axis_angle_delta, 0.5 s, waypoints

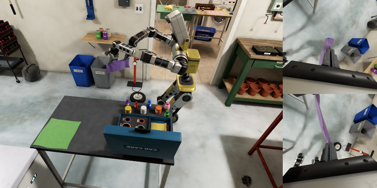R 537 -10 232, 36 -15 -92, 55 -76 34, 2. L 662 82 231, 37 -15 -92, 55 -76 35, 2. Base. Camera 285 1432 1040, 5 -76 -65, -100 -9 4

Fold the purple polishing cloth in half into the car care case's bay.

right position: 0.1 0.0 0.1; rotation: -0.18 0.02 -0.98 0.1; gripper: 0.0
left position: 0.0 0.0 -0.1; gripper: 0.0
base: -10.8 0.0 -0.1
